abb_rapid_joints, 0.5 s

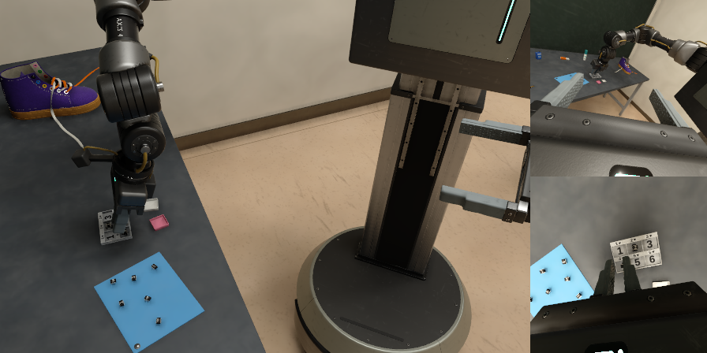R joints 90 55 -114 98 -67 -24 1, 529 -486 41, 23 -27 -93, -76 -65 0, 15. L joints 44 35 -27 118 -56 20 -101, 457 56 320, -5 -100 -7, -98 3 18, 110. Torso joints 754. Camera 996 14 729, -68 -29 -67, -39 92 0
T_ROB_R: MoveAbsJ [90.0,55.2,-113.7,97.9,-67.0,-24.3,1.5], vmax, fine, tool0;
T_ROB_R: g_MoveTo 15.3;
T_ROB_L: MoveAbsJ [43.6,34.6,-26.7,117.7,-56.2,20.4,-101.5], vmax, fine, tool0;
T_ROB_L: g_MoveTo 110.0;
Set_torso [754.5];

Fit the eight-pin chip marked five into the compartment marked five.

T_ROB_R: MoveAbsJ [90.1,42.8,-113.3,82.4,-67.3,-19.0,1.6], vmax, fine, tool0;
T_ROB_R: g_MoveTo 24.3;
T_ROB_L: MoveAbsJ [43.4,34.6,-26.8,117.9,-56.1,20.2,-101.6], vmax, fine, tool0;
Set_torso [756.3];
